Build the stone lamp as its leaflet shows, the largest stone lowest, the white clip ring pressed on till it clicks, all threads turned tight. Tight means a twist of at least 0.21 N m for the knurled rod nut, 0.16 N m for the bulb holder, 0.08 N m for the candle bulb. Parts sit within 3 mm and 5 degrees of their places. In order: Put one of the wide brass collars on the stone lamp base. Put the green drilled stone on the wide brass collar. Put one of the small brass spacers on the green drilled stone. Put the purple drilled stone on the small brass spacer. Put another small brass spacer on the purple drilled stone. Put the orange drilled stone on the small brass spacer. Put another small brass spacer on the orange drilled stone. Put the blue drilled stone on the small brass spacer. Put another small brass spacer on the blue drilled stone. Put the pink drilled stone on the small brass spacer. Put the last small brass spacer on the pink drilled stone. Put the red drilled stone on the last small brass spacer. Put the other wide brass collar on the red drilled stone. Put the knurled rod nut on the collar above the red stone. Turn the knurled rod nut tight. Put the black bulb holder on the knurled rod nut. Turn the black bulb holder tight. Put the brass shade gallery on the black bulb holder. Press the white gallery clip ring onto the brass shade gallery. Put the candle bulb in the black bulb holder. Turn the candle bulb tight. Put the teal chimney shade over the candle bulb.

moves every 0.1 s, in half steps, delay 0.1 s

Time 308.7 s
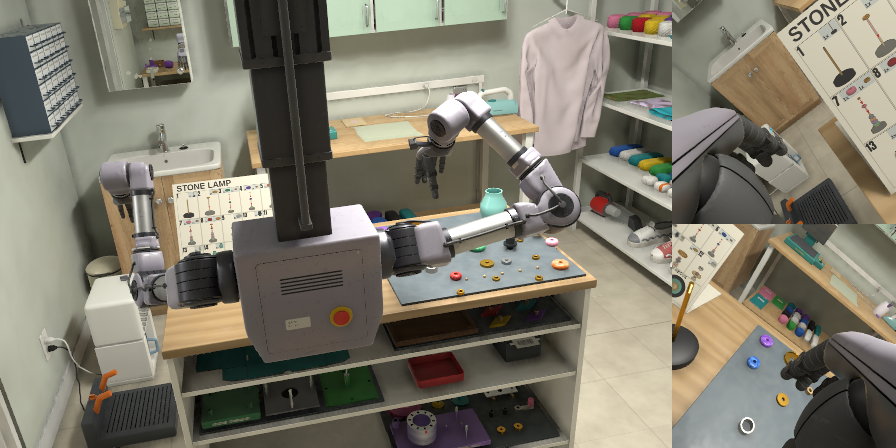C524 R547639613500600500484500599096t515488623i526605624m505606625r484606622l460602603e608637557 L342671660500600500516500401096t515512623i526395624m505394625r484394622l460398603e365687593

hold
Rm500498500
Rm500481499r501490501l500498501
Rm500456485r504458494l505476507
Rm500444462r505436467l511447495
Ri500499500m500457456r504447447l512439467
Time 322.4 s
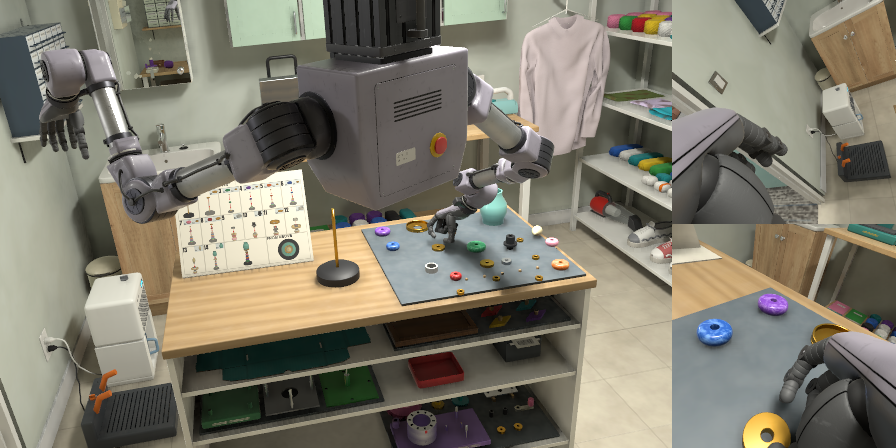C524 R567716687470593478450504586019t516523610i523570610m505544572r489540563l473537558e612625612 L341590590500600500562500421096t515512623i526395624m505394625r484394622l460398603e393606543

R496530497
R500522500
R500514500
hold
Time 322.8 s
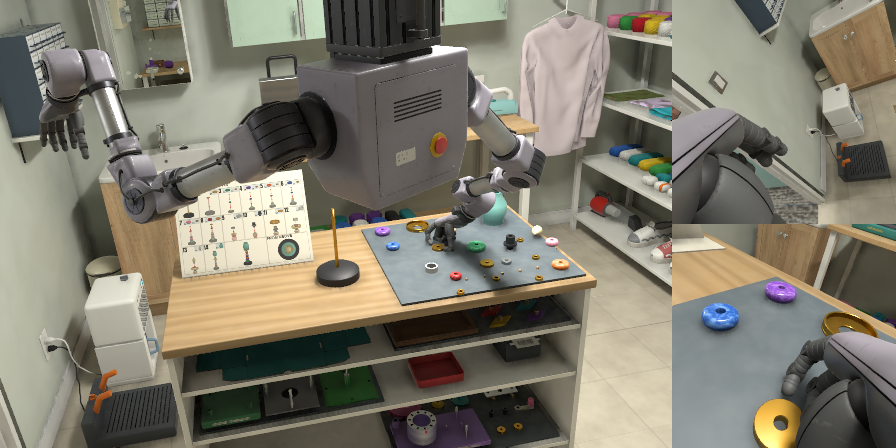C524 R566722687470593478449504586030t516515609i524577610m505543575r489540566l473538560e607630612 L341590590500600500562500421096t515512623i526395624m505394625r484394622l460398603e393606543

Rt498500501i500501501
hold
hold
R501504497i500501502
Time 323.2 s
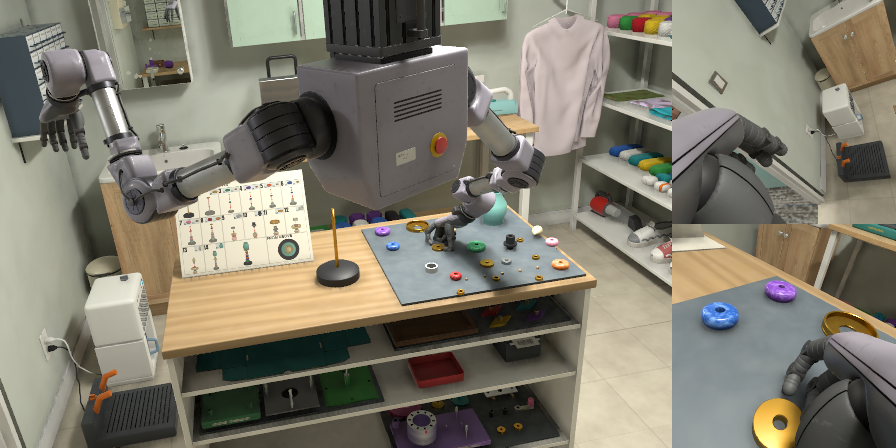C524 R566722687470593478449504586031t517515608i524577609m505543575r489540566l473538560e607631612 L341590590500600500562500421096t515512623i526395624m505394625r484394622l460398603e393606542

R501498497t498502500i500499501
R501498497t499505500i500495500
Ri500496499
hold
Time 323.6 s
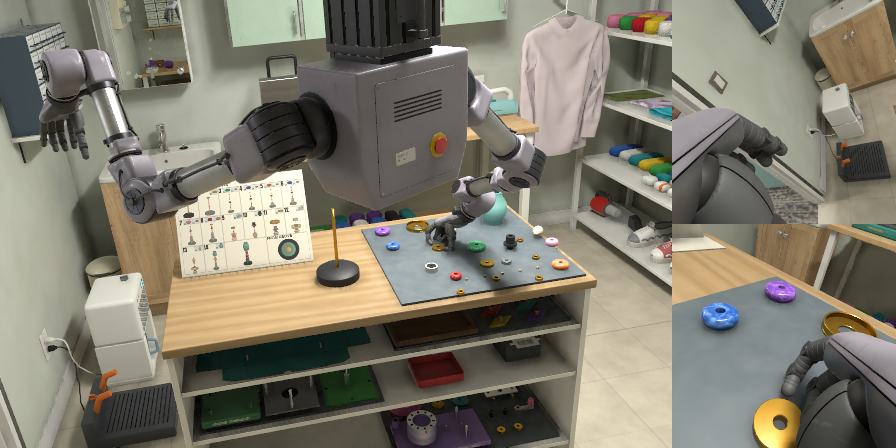C524 R566722686470593478449504586028t515516609i524576610m505543575r489540566l473538560e608630612 L341590590500600500562500421096t515512623i526395624m505394625r484394622l460398603e393606543

R500502500t500505500i500495500
Rt500500499
Rt500501500i500499500m500500499
Rt500504499i500498498m500500497r500500498l500500498
Rt500504500i500499499r500500497
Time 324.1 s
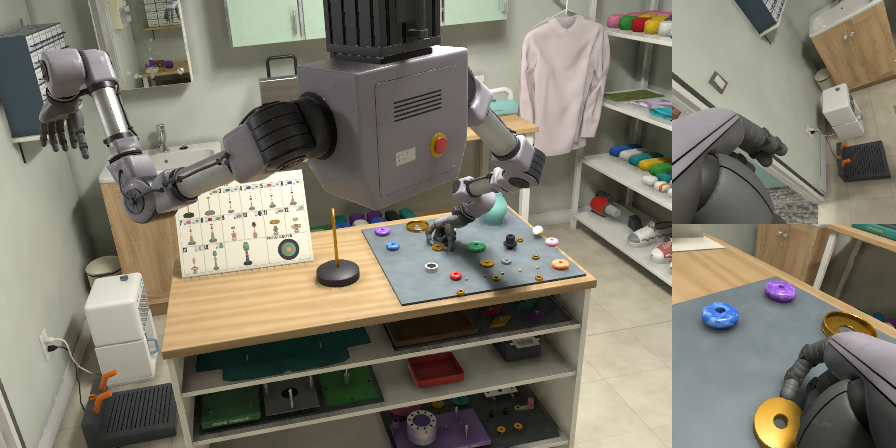C524 R566722686470593478450504586024t516519608i523572610m505543574r489540566l473538559e608630612 L341590590500600500562500421096t515512623i526395624m505394625r484394622l460398603e393606543

Ri500498499m500500497l500500497
Ri500497500m500500497r500500497
R500496500m500500497r500501498l500500498
R500478500r500501498l500501498
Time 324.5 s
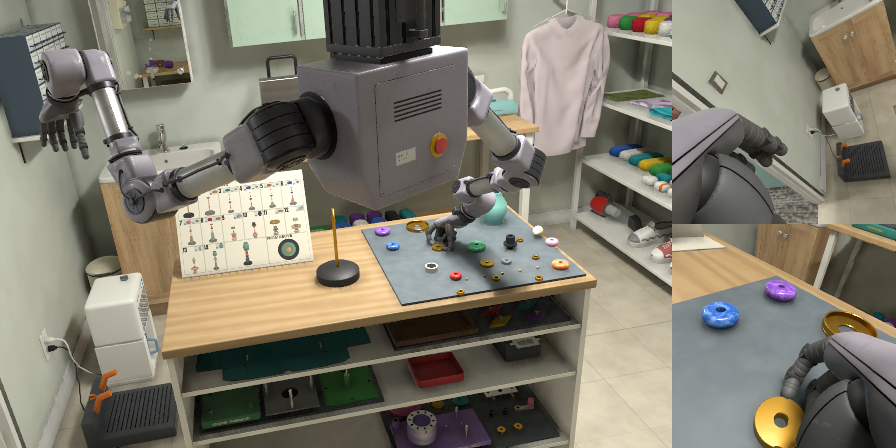C524 R566722686470593478450504586023t515519609i523572610m505543570r489540562l473538557e608630612 L341590590500600500562500421096t515512623i526395624m505394625r484394622l460398603e393606543

R496456500
R471438494500496500500
R439432487500492500500
R411432480500486500500
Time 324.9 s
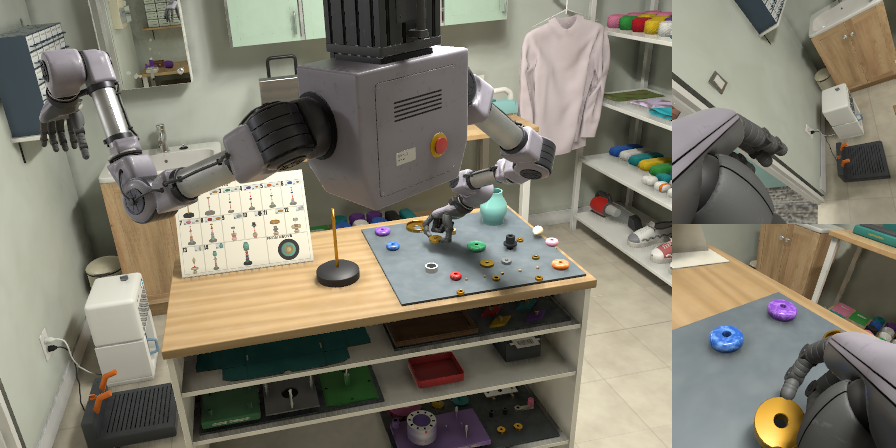C524 R562712685471593478448504585023t515520609i523572610m505543569r489541561l473538555e614625611 L341590590500600500562500421096t515512623i526395624m505394625r484394622l460398603e393606543

R398432475501484502500t501504499i500497499m500501499r500500499
R390432472499482503500t501505499i500496499
R385432472498482501500m500501498r500501498l500501499
R384430475500482500500t501505499i500495498m500500498l500501498
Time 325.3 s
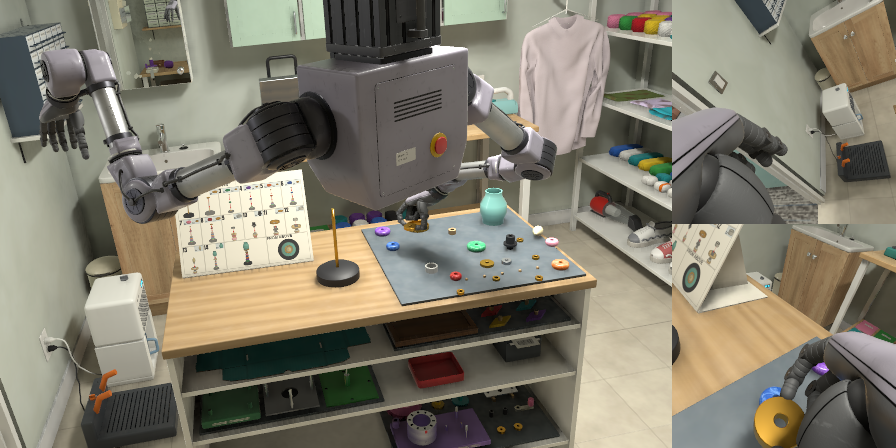C524 R540697680473593474438504578023t515520609i523572610m505544568r488541560l473538555e614625610 L341590590500600500562500421096t515512623i526395624m505394625r484394622l460398603e393606543

R389430475501484502500m500500498r500501498
R393434475498484501500m500500498
R388432473498482501500l500500499
R386432474500482500500
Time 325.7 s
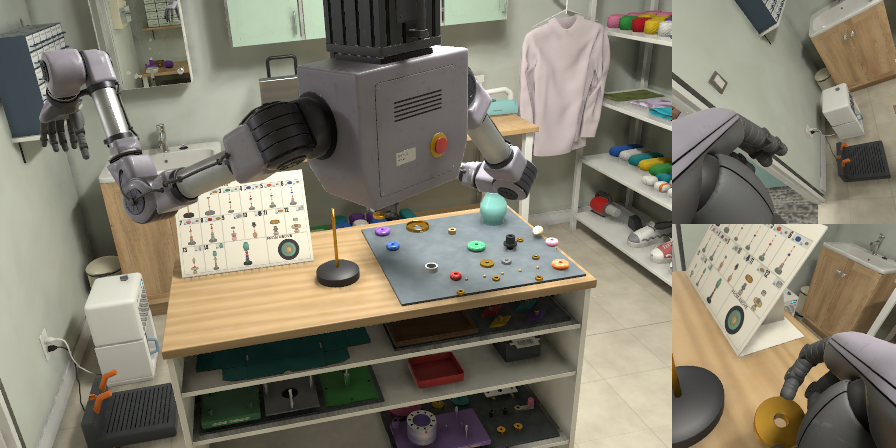C524 R516683674477593471429504570023t515520609i523572609m505544565r488542558l472539553e601637609 L341590590500600500562500421096t515512623i526395624m505394625r484394622l460398603e393606543

R391432474500482500500
R393434475500482500500
R406442478500484500500
R428456483500488500500
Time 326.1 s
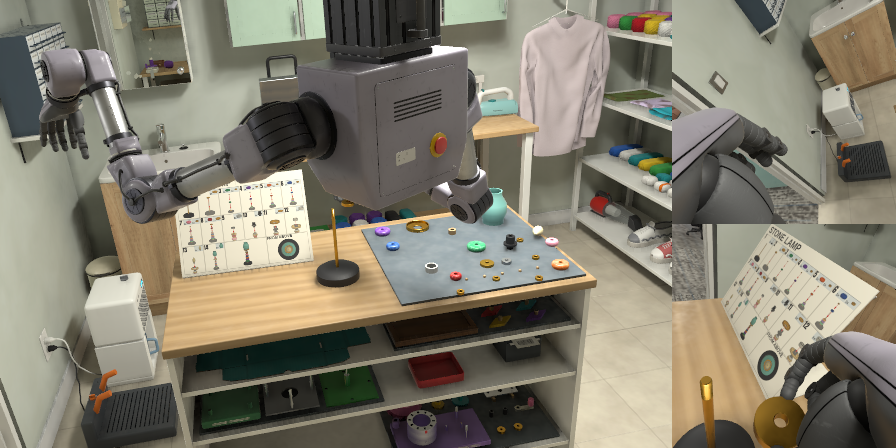C524 R494669669480593469421504561023t515520609i523572609m505544565r488542558l472539552e573650609 L341590590500600500562500421096t515512623i526395624m505394625r484394622l460398603e393606543

R453470489t501504499i500496499
R478484495498496501500t501503499i500497499m500500501l500500501
R493496499m500500502r500499501
Rr500499502l500499502
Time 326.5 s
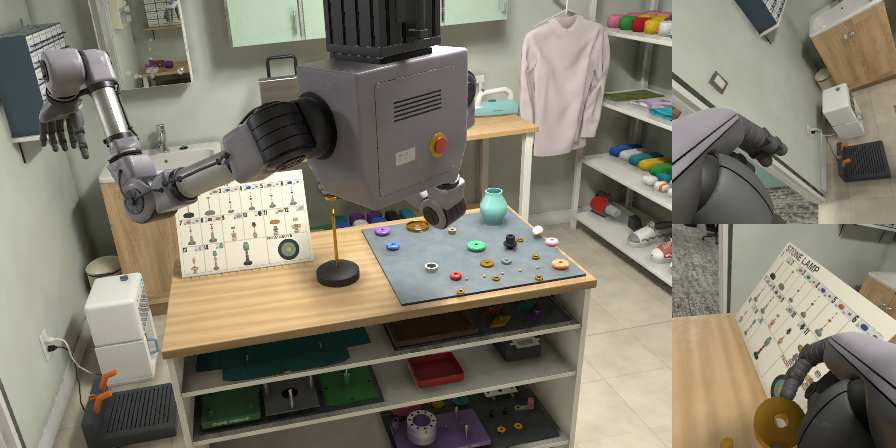C524 R485663666482593467418504557023t515520609i523572610m505544565r488542558l472539553e556652609 L341590590500600500562500421096t515512623i526395624m505394625r484394622l460398603e393606543

Rm500500502
R500500496
R500504476
R497508455499502498500
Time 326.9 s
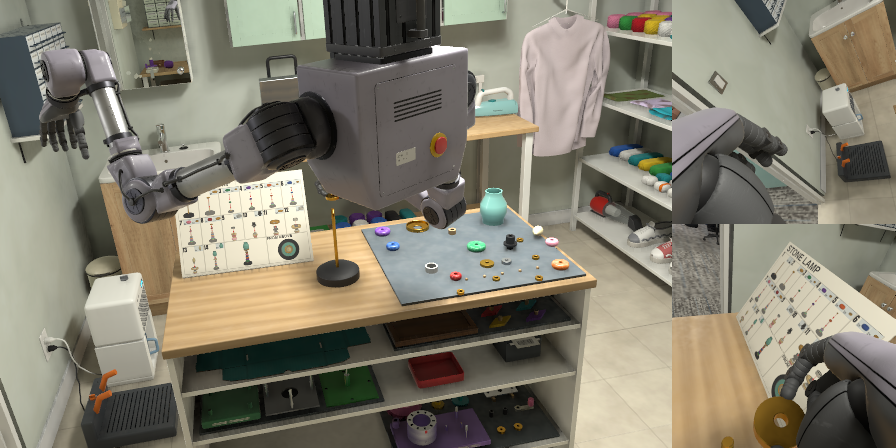C524 R485663666482593467418504557023t516520608i523572610m505544568r488541560l473538554e556652609 L341590590500600500562500421096t515512623i526395624m505394625r484394622l460398603e393606543

R495512452497502499500
R495514460
R499510478
hold
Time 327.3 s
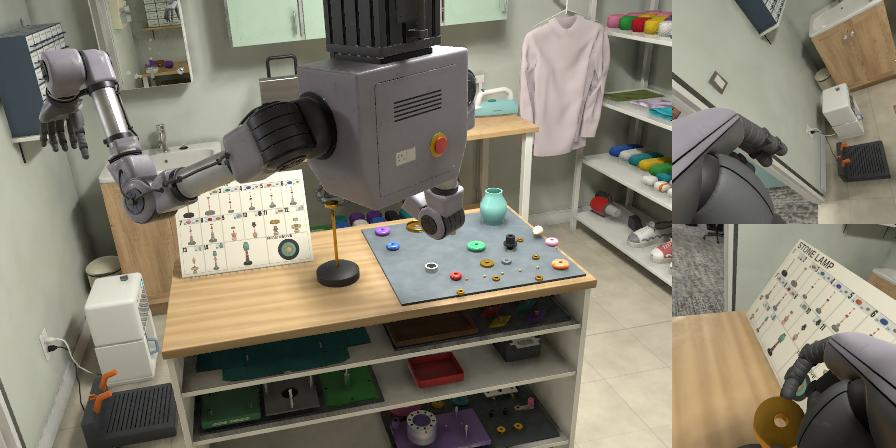C524 R484666657482592467418504558023t516520608i523572610m505544568r488541560l473538554e553655599 L341590590500600500562500421096t515512623i526395624m505394625r484394622l460398603e393606543

hold
R501502502
R499506503503500501500
R499510503
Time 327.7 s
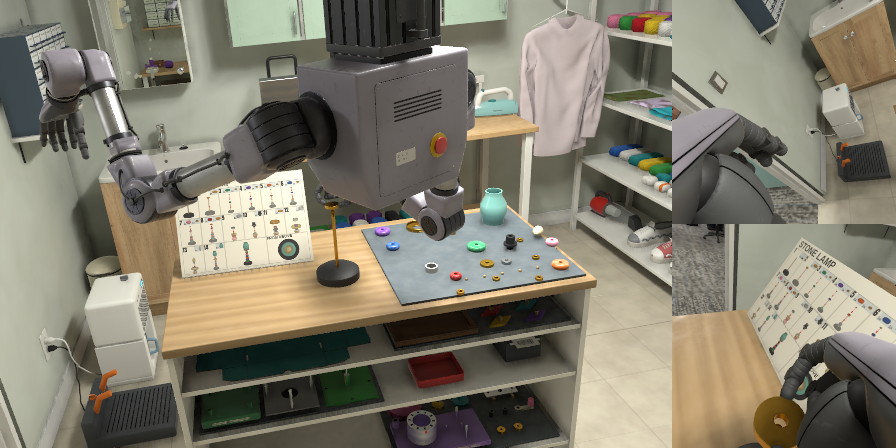C524 R484666657482593467418504558023t516520608i523572610m505544568r488541560l473538554e553655598 L341590590500600500562500421096t515512623i526395624m505394625r484394622l460398603e393606543

R500510500
R500508500
R500508500
hold
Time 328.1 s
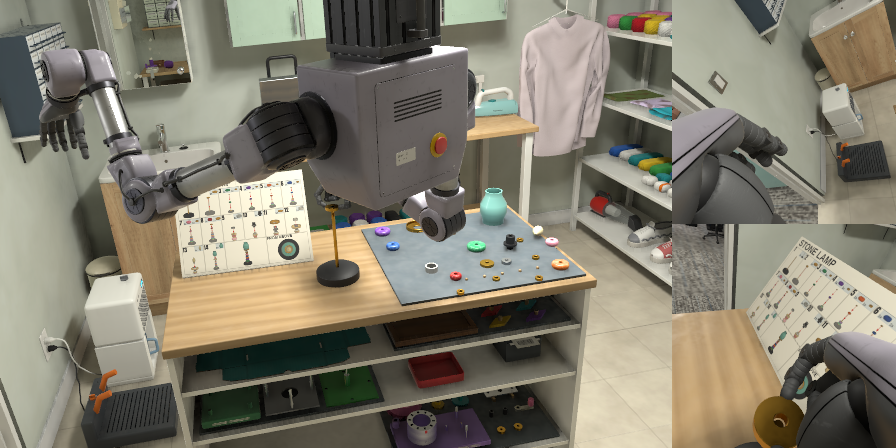C524 R484668657481593468418504558023t516520608i523572609m505544568r488541560l473538554e553655597 L341590590500600500562500421096t515512623i526395624m505394625r484394622l460398603e393606543

hold
hold
R500502500
R500512500
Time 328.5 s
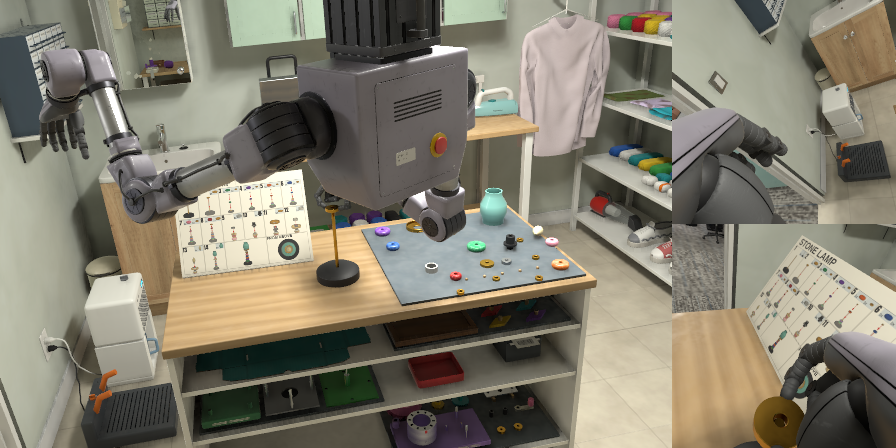C524 R484669657481593468418504558023t516520608i523572609m505544568r488541560l473538554e553655597 L341590590500600500562500421096t515512623i526395624m505394625r484394622l460398603e393606543

R500538500
R500566500
R500588500
R500596500
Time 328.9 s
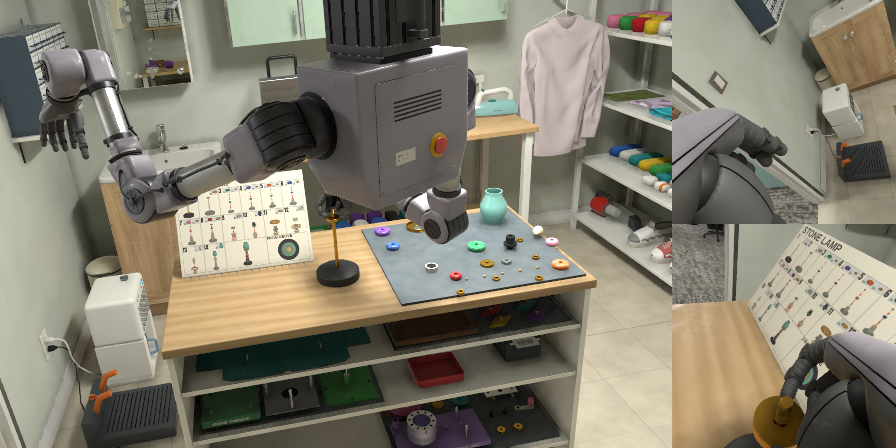C524 R484679657481593467418504557023t516520608i523572609m505544568r488541560l473538554e554656594 L341590590500600500562500421096t515512623i526395624m505394625r484394622l460398603e393606543

R500600500t500504500
R499602498i500496499
R500598500m500500499r500500499l500501499
R500592500t501505499m500500498
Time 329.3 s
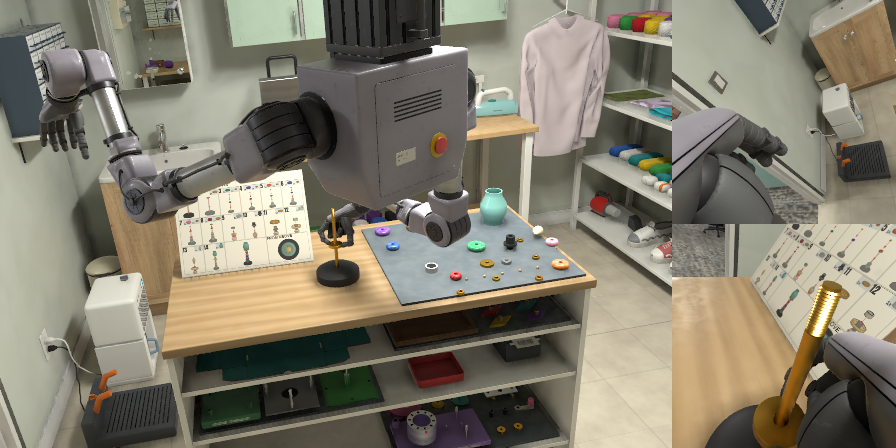C524 R484701656481593467418504557023t515520609i523572609m505544568r488541560l473538554e555656590 L341590590500600500562500421096t515512623i526395624m505394625r484394622l460398603e393606543

R500574500i500496499r500501498
R500550500t501504499i500497499l500500499
R500526500t500501500i500499500m500500501r500500501l500499500
R500510500t500499500i500501500
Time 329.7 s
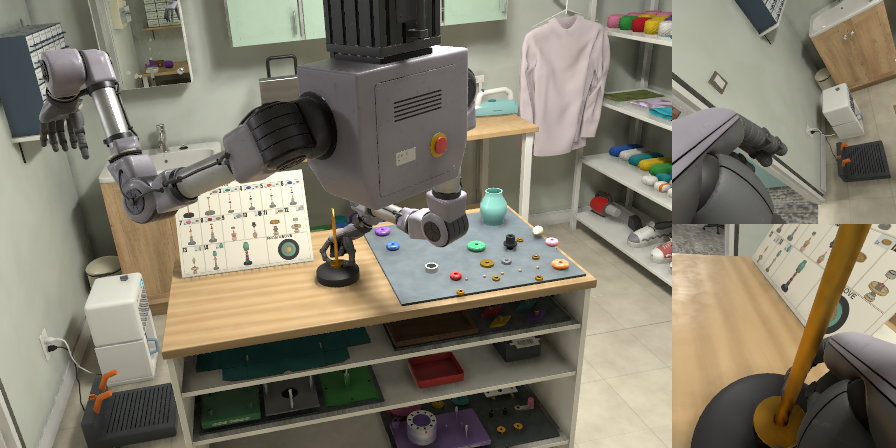C524 R484715657481593467418504557023t515520609i523572609m505544566r488542558l472539553e553656591 L341590590500600500562500421096t515512623i526395624m505394625r484394622l460398603e393606543

Rl500500501
Rt500499500i500501500
Rt499498500i500501500
Rt499496501i500503500
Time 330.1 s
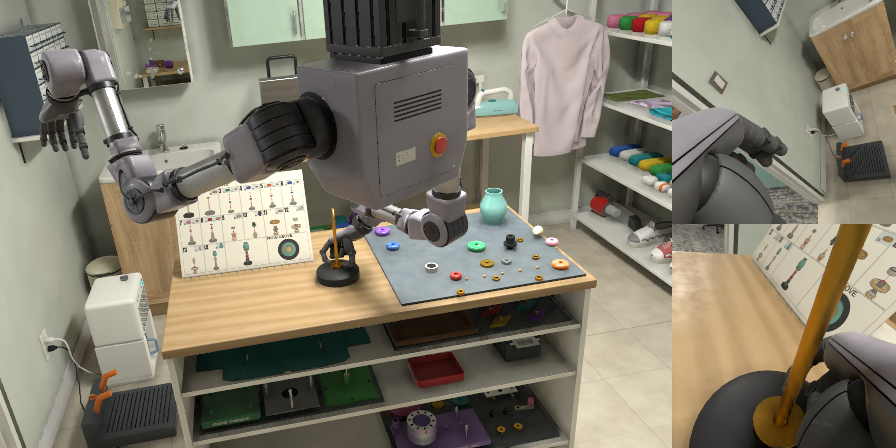C524 R484715657481593468418504558025t515519608i523573610m505544567r488541560l473539554e553656591 L341590590500600500562500421096t515512623i526395624m505394625r484394622l460398603e393606543

Rt499495501i500504500
Rt500495501
Rt500495501
R504500503
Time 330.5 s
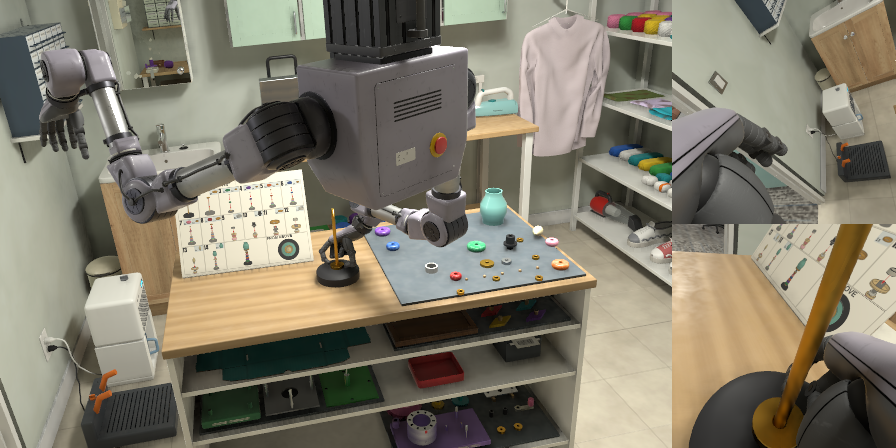C524 R484715657481593468418504558031t515515609i524577610m505544567r488541560l473539554e553656591 L341590590500600500562500421096t515512623i526395624m505394625r484394622l460398603e393606543

R510494517
R520486533t499497502i500502502m500500501r500499501l500500501
R536482543500506500500t499496507i500505507m500499504r500499503l500499503
R552482540500514500500t500494511i500505510m500499505r500499505l500499504
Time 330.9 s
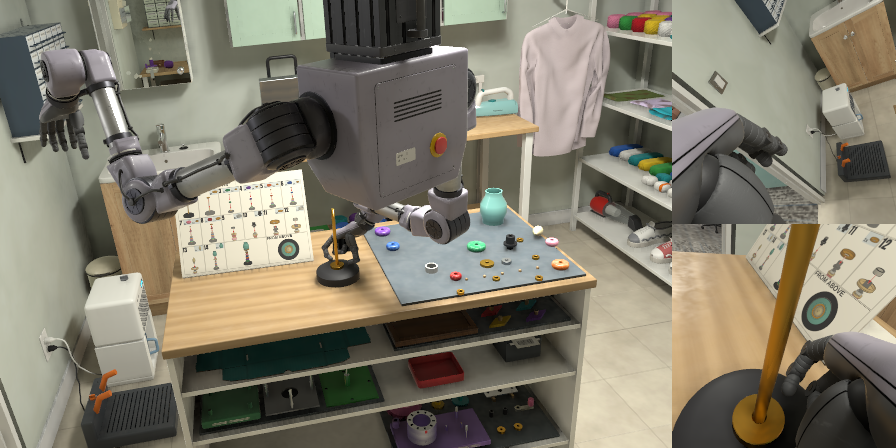C524 R488713662481593468419504559037t515510612i524580612m505544568r489541561l473539555e557656595 L341590590500600500562500421096t515512623i526395624m505394625r484394622l460398603e393606543

R584488529500532500500i500508510m500499505l500499504
R610494517500548500500t501498505r500500503
R623498509500554500500i500503503m500500502
R622498511501554502500t500499501r500500501
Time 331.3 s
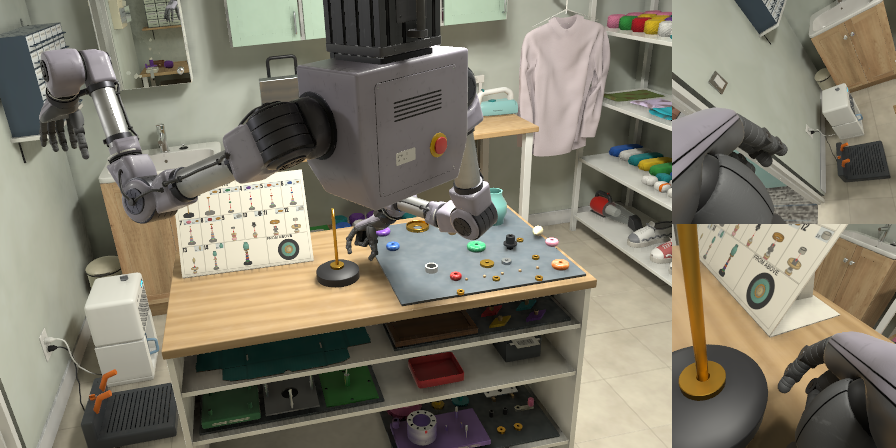C524 R506711667474593474437504577044t515506621i524587622m505543573r489540565l473538559e572654593 L341590590500600500562500421096t515512623i526395624m505394625r484394622l460398603e393606543

R622498511501556502500t500499501
R624496510502556499500l500500501
R624496510502556499500
R624498510500556500500
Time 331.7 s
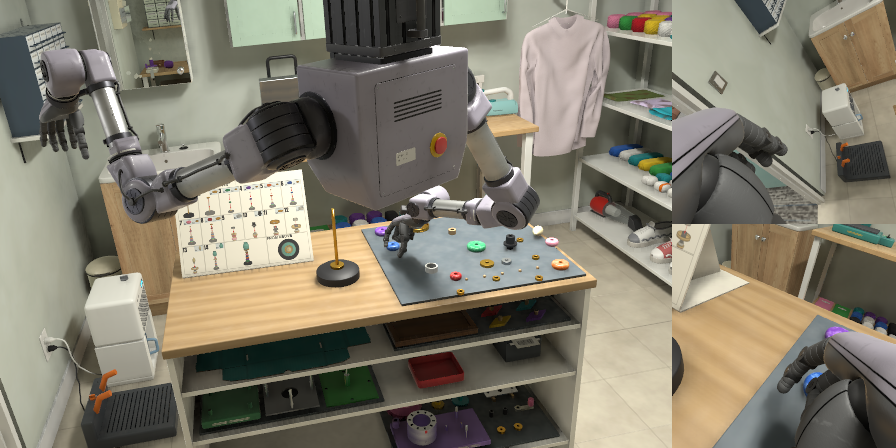C524 R532710670465593487473504596045t515505622i524587623m505543574r489540566l473538559e596646587 L341590590500600500562500421096t515512623i526395624m505394625r484394622l460398603e393606543

R624500510500556500500
R622498511502556499500
R621498509502556499500
R621498509502556499500
